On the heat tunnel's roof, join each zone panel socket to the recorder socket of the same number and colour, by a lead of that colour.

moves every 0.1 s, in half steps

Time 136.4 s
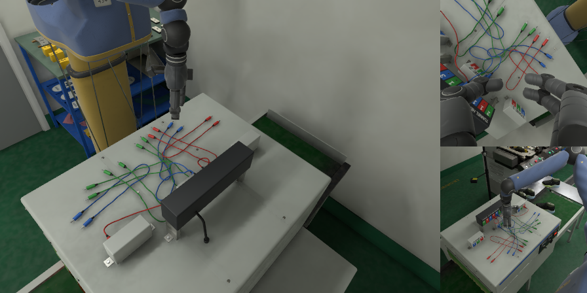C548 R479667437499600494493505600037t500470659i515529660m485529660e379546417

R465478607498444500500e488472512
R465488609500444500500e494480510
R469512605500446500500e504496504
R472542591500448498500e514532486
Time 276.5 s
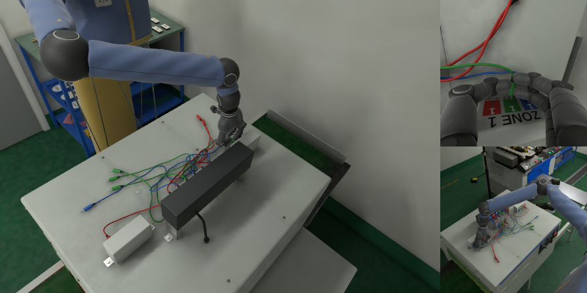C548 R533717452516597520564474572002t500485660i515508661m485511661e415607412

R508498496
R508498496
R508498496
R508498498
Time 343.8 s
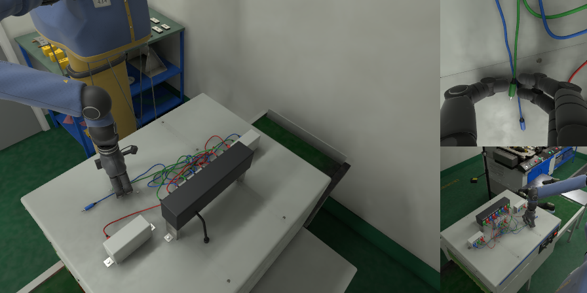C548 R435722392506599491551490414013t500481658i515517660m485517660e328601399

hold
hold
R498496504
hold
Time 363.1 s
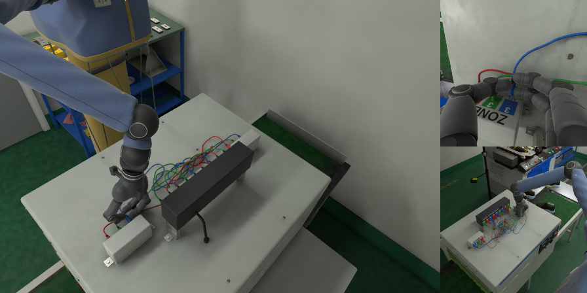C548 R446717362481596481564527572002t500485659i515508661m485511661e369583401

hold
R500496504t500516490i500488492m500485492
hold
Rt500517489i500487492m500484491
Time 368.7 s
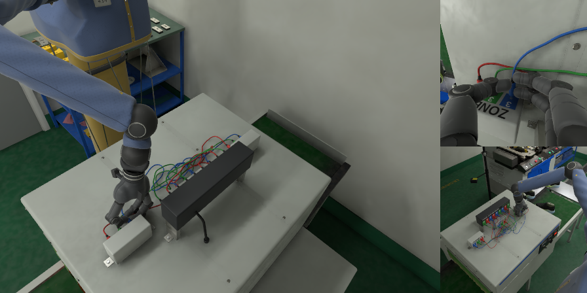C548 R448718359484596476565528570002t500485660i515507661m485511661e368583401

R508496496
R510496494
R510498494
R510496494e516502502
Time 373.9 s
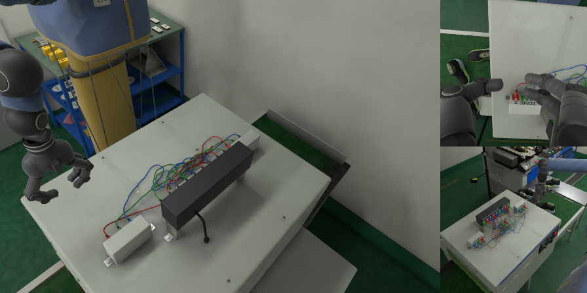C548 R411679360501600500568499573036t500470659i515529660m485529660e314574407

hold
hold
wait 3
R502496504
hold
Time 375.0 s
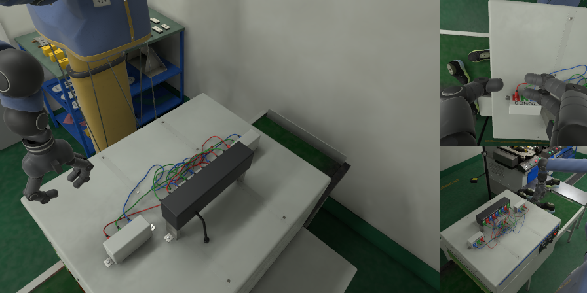C548 R411679360500600500568500573036t500470659i515529660m485529660e314574407

hold
hold
hold
hold
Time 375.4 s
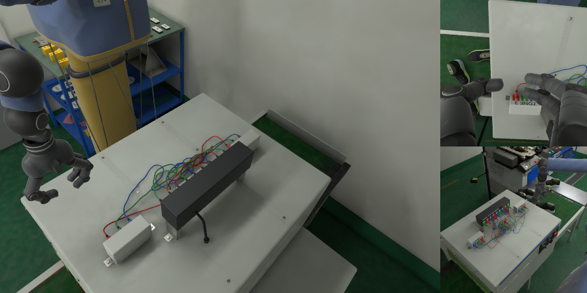C548 R411679360500600500568500573036t500470659i515529660m485529660e314574407

done
